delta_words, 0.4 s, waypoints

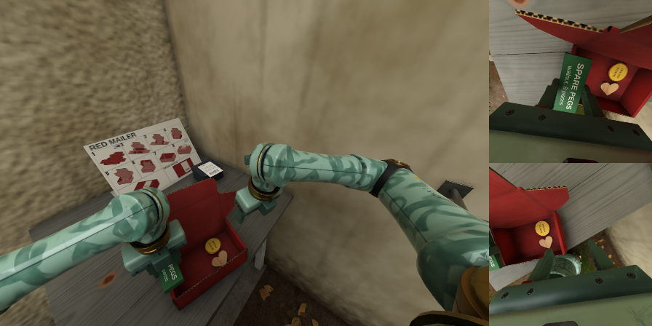R 19 374 307, -17 96 23, 82 1 57, 65. L -192 435 196, -6 100 4, 79 2 62, 43. Base. Head -26 34. Camera 557, 0 56 83, 100 0 0

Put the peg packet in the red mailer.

R right 0 tipaway 0 L right 36 down 7 away 33 tipaway 1 cw 3 tipright 1 close 10
